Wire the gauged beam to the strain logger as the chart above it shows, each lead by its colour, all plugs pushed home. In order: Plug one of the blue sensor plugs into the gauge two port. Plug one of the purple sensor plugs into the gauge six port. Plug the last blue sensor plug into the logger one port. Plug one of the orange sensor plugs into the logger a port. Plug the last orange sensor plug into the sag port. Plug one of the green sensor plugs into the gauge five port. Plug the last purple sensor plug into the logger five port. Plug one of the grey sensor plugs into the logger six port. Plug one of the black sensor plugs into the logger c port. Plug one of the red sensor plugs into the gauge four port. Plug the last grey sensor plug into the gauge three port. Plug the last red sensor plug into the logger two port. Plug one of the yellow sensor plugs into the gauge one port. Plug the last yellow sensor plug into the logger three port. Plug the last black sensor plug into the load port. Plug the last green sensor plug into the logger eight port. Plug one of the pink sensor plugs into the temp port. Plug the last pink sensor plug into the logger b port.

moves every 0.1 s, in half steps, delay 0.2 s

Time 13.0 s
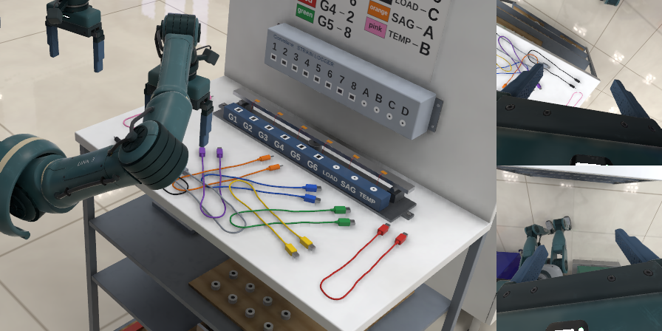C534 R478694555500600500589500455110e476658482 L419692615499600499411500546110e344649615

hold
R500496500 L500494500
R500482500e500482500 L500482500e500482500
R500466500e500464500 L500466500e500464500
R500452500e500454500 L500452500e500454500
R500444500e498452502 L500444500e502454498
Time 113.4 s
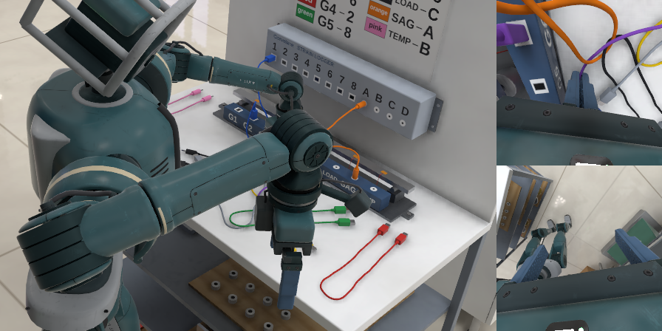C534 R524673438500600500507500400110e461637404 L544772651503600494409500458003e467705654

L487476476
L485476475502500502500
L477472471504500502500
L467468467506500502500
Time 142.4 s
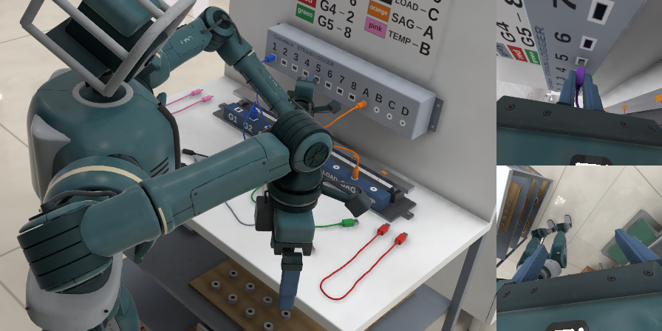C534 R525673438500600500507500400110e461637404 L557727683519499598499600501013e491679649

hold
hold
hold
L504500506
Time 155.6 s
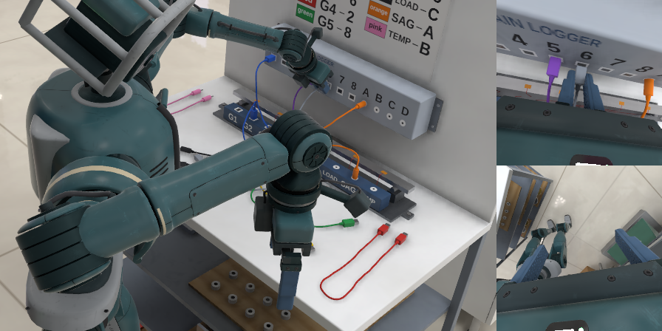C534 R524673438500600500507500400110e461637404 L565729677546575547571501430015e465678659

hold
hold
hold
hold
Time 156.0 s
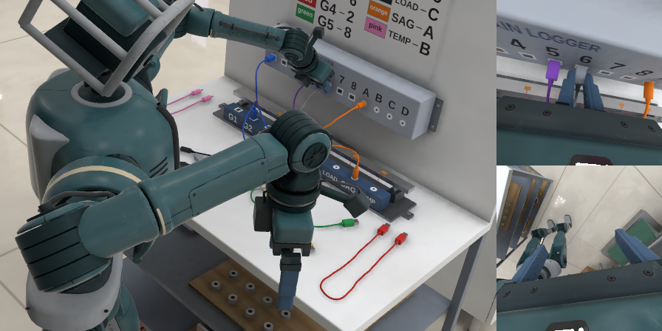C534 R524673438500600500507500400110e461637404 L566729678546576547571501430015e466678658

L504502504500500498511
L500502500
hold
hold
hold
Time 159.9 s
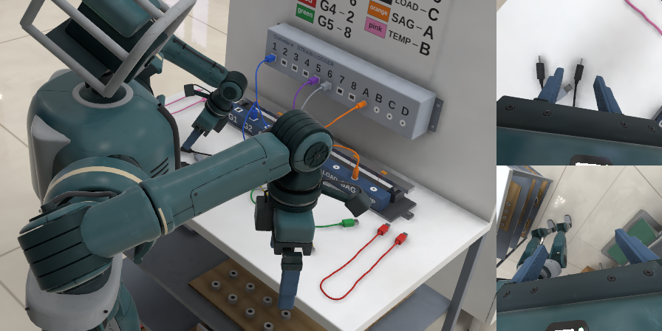C534 R524673438500600500507500400110e461638404 L480765659452586514529500596050e439684659

L498500500500500500474
L494508502500504500500
L490516506500506498500
L490522504
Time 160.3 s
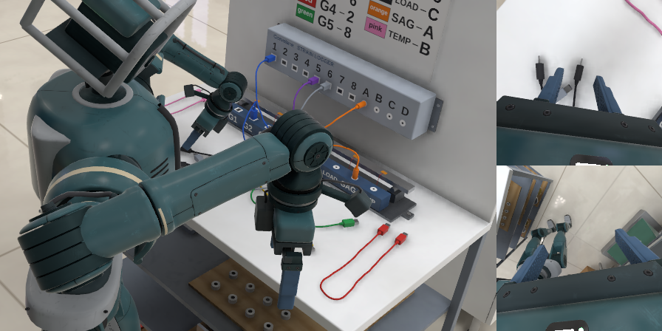C534 R524673438500600500507500400110e461638404 L480765659452586514529500596046e439684659

L494526502
L500524500
L502520500
L500514500
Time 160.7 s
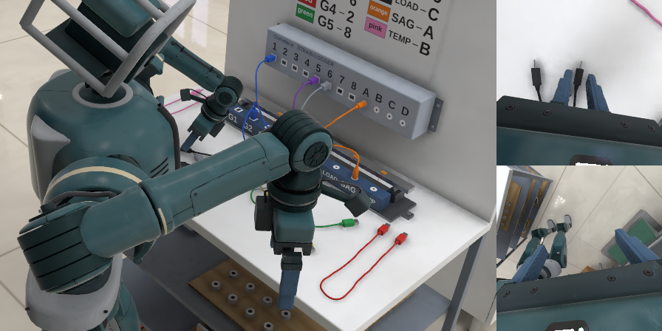C534 R524673438500600500507500400110e461638404 L478770660453587516531500595024e439684659

L500510500
hold
hold
hold
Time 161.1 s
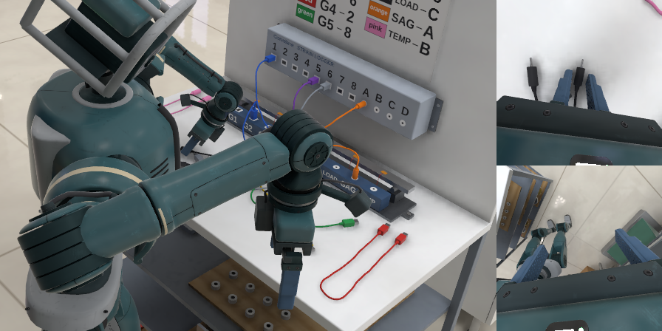C534 R524673438500600500507500400110e461638404 L478773660453587516531500595024e441684659

L502502500
L502500500500502500476
hold
hold
hold
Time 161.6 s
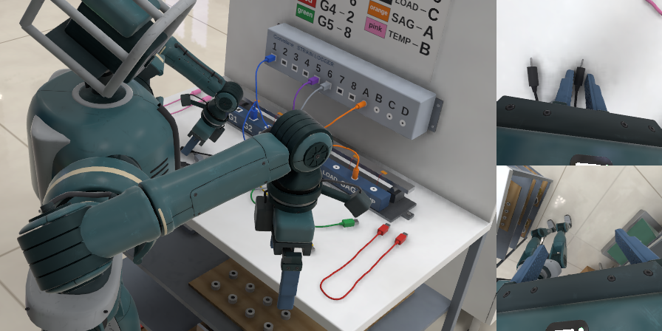C534 R524673438500600500507500400110e461638404 L478773660452586516532500595015e441684659

L500496500
L500480500
L500458500
L506434496
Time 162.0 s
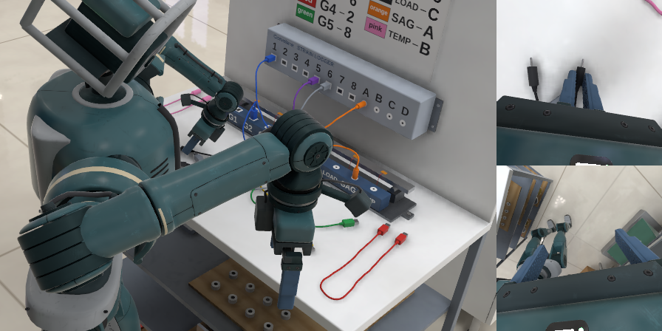C534 R524673438500600500507500400110e461638404 L478772660452587516532500595013e441684659

L514418489
L531412479502508500500
L549414468500516500500
L561418462498528496500
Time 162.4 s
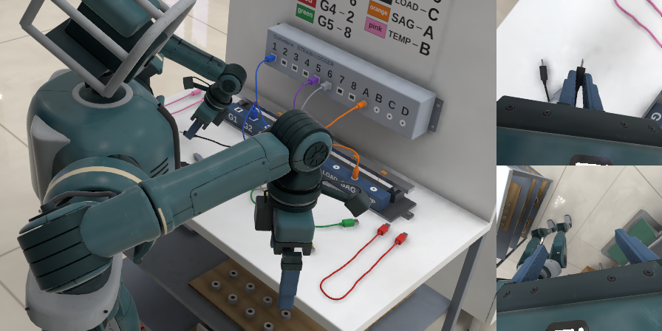C534 R524673438500600500507500400110e461638404 L480757658453587516533500594013e436684658

L566424458496536494500
L566434456494540490500
L568442455491542486500
L570450455487546482500
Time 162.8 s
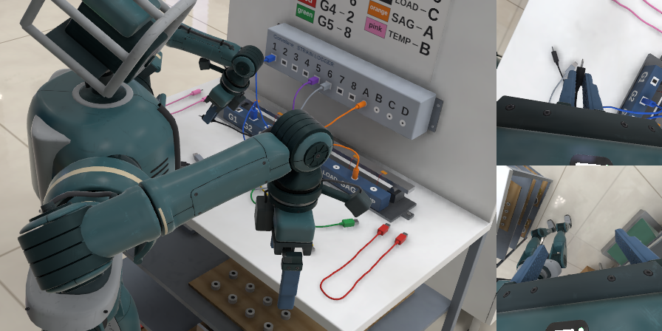C534 R524673438500600500507500400110e461638404 L493741650461589524552500585013e442683659

L572458455483546483500
L574466457481548483500
L574472457479548485500
L574476455482550489500
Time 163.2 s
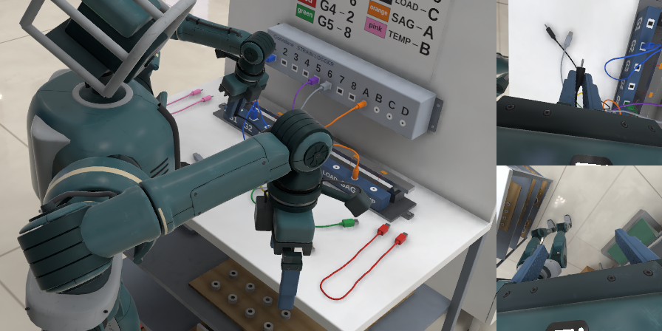C534 R524673438500600500507500400110e461638404 L508730640480595524577500563013e450681660

L574478455486550493500e556480494
L578480457492550496500e566474490
L581484459498552498500
L581488463506552500500
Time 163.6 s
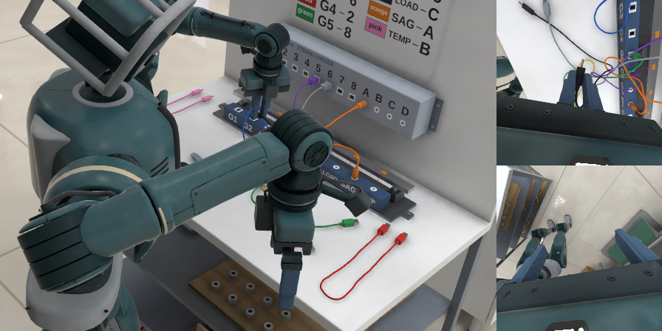C534 R524673438500600500507500400110e461637404 L524725631494599516595500532013e460678660

L583490469514550499500
L585492477520548497500
L587496483524548497500
L590500491526548495500
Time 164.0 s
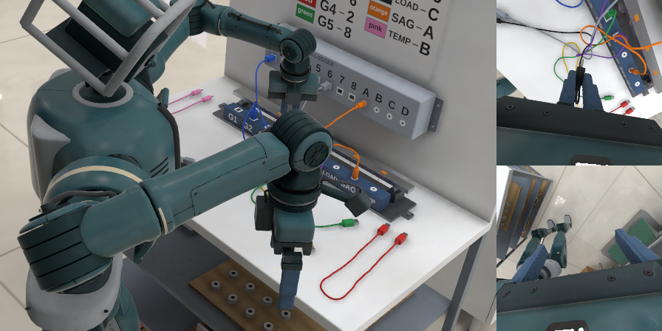C534 R524673438500600500507500400110e461637404 L542723624501597523600500495013e477674655

L592504501524546491500e551486470
L594508511522544489500
L597510520520544489500
L601516526516544491500
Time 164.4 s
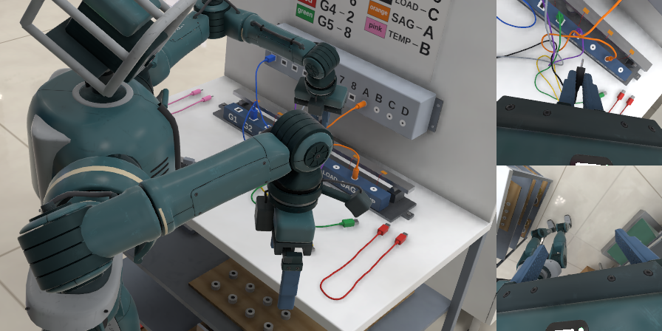C534 R524673438500600500507500400110e461637404 L561724622515592536592500461013e491671648

L603516532510540492500
L595514538506532494500
L584510543502522496500
L564504540500512496500
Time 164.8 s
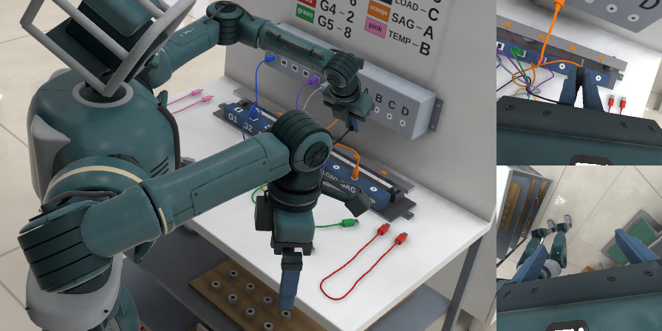C534 R524673438500600500507500400110e461637404 L582727628531587537576501435013e498672644

L541502534500504498500
L521498523
hold
L500500502
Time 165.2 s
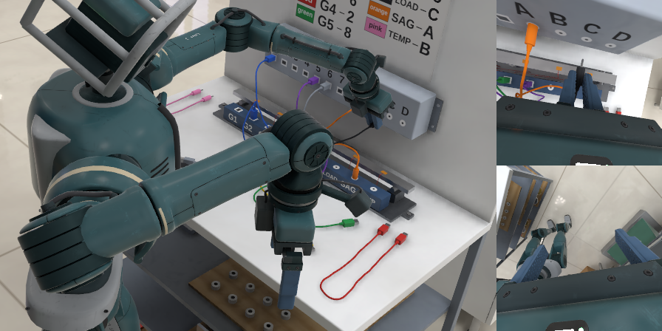C534 R524673438500600500507500400110e461637404 L594728635535587535571500429013e503674640

hold
hold
hold
L510500512
L521502519
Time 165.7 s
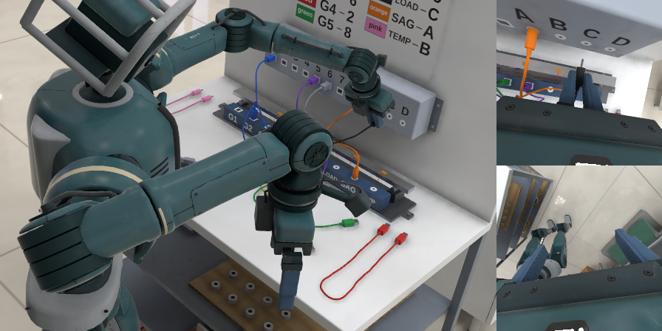C534 R524673438500600500507500400110e461637404 L595728636535587535571500429013e503674640

L521502517
L514500511
L508498510
L506500508
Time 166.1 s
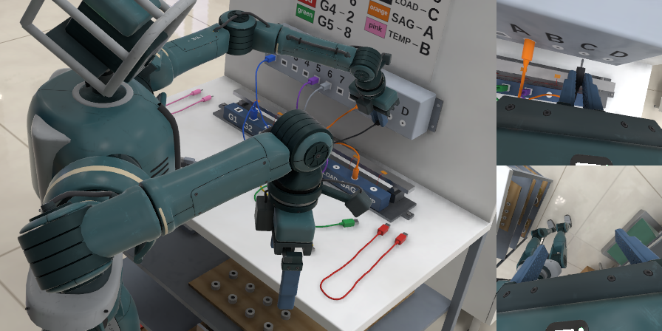C534 R525673438500600500507500400110e461637404 L598728639535587535571500429013e505675638

L506500508
L508500506
hold
L502500504
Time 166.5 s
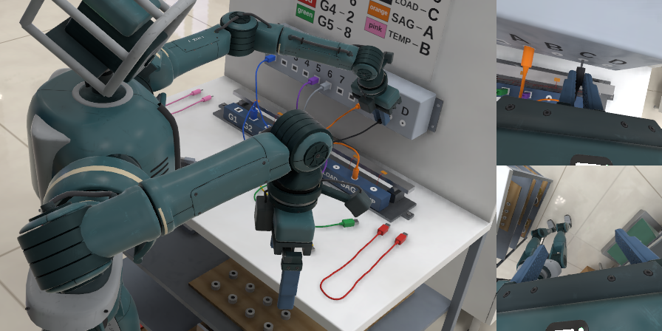C534 R524673438500600500507500400110e461637404 L600728640535587535571500429013e506675637

hold
hold
L504500506502498498500
L508500510
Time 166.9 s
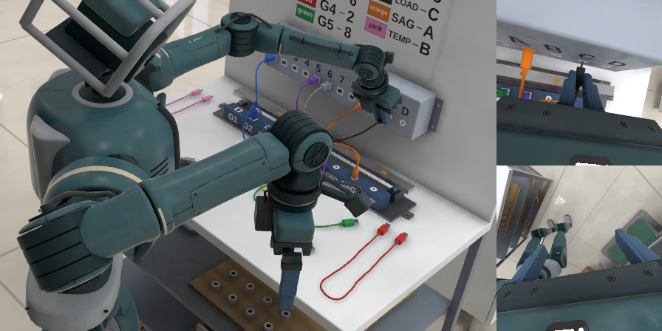C534 R524673438500600500507500400110e461637404 L600728641535587535571500429013e506675637

L510500512
L511500514
L511500514
L515500515
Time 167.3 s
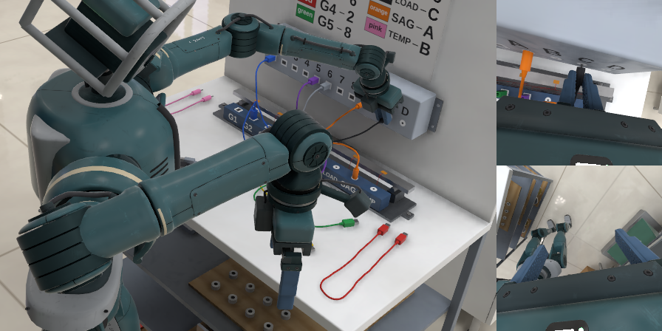C534 R524673438500600500507500400110e461637404 L601728641535587535571500430013e507676636

L517502517502500498500
L517502517
hold
L513502516
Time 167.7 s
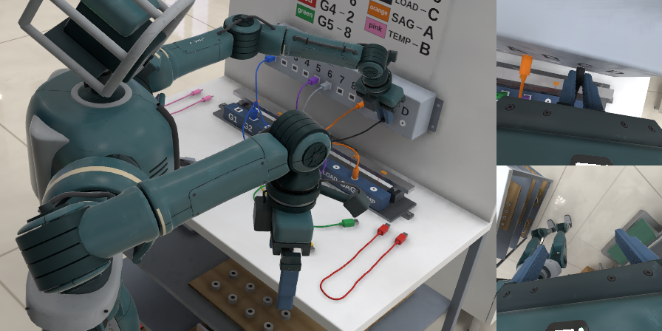C534 R524673438500600500507500400110e461637404 L602728642534587535571500430013e508676634

hold
hold
L506500510502500496512e496494504
L502500502e494490506
